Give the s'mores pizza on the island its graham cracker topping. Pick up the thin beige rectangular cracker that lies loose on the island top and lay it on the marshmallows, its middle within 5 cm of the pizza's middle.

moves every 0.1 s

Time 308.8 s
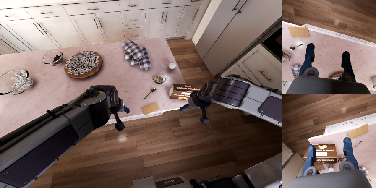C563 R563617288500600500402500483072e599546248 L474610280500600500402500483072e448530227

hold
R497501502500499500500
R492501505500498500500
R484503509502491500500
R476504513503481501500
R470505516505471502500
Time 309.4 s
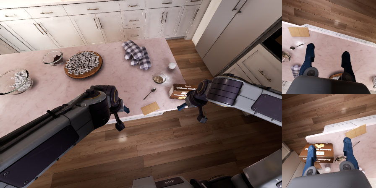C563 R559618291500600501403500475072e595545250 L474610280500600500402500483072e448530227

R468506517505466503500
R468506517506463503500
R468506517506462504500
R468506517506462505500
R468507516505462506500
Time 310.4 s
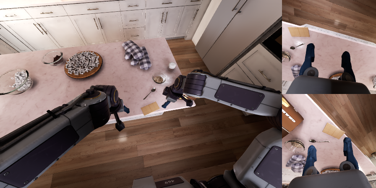C563 R534625303483598505470499405072e581546261 L473610280500600500402500483072e448530227

R474521511502462507500
R476524509501462507500
R479527507500462507500
R482533505499464507500
R483539504499468506500
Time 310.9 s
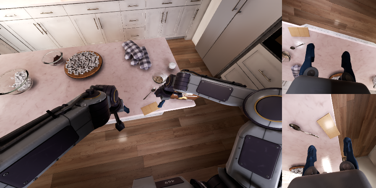C563 R525635307474596493521499402072e574553268 L474610280500600500402500483072e448530227

R486543502499476505500
R489544501
R493538500
R496529500
R498518499
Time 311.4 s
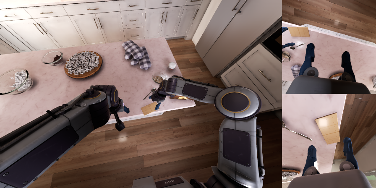C563 R520650307472595486541499409072e567562274 L473610280500600500402500483072e448530227

hold
hold
hold
hold
R499504498
R497509496
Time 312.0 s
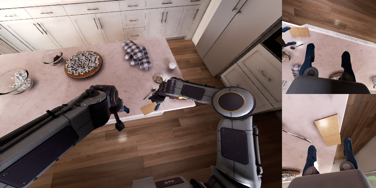C563 R520653307472595487541500409072e567564275 L474610280500600500402500483072e448530227

R494517493
R492523491501500500500
R491526490
R492525492
R494520495
